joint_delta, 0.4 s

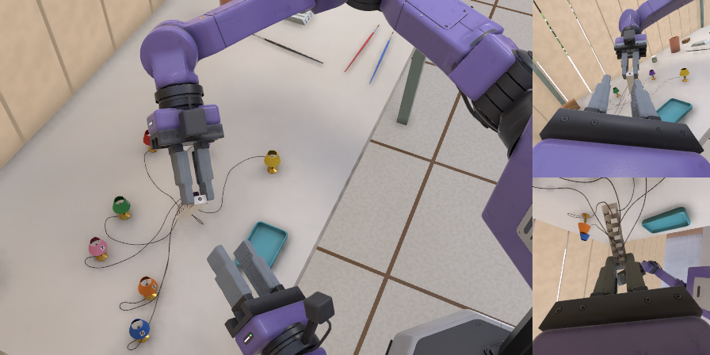R joints -55 110 -129 88 132 84 53, 530 -295 113, 10 81 -58, -96 -8 -28, 19. L joints 56 20 114 96 -51 -15 86, 515 -170 134, 21 -97 11, -80 -24 -55, 36. Torso joints 590. Camera 590 196 774, -20 -58 -79, -94 33 -1

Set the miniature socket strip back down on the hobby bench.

R576564453575276438931481 L500502504501505495500500 T499
